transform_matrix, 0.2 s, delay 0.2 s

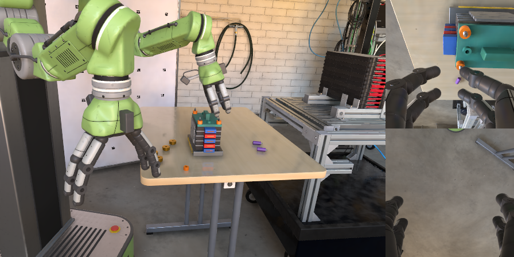R 411 -423 840, 0 0 -100, 61 79 0, 126, tips 18 -74 147, 18 74 147, -18 74 147, -18 -74 147. L 559 28 861, 33 10 -94, -30 95 0, 26, tips 19 21 146, 18 -21 146, -18 -20 146, -18 20 146. Base. Camera 606 -846 1099, -14 93 -33, 98 17 5
right matrix: -0.789 0.614 0.000 0.411 0.614 0.789 0.000 -0.423 0.000 0.000 -1.000 0.840; gripper: 0.126; thumb: 0.018 -0.074 0.147; index: 0.018 0.074 0.147; middle: -0.018 0.074 0.147; ring: -0.018 -0.074 0.147
left matrix: -0.896 -0.297 0.331 0.559 -0.280 0.955 0.099 0.028 -0.346 -0.004 -0.938 0.861; gripper: 0.026; thumb: 0.019 0.021 0.146; index: 0.018 -0.021 0.146; middle: -0.018 -0.020 0.146; ring: -0.018 0.020 0.146
base: 0.000 0.000 0.000

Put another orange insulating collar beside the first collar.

left matrix: -0.894 -0.296 0.336 0.572 -0.277 0.955 0.104 0.052 -0.352 0.000 -0.936 0.856; thumb: 0.019 0.020 0.146; middle: -0.018 -0.021 0.146
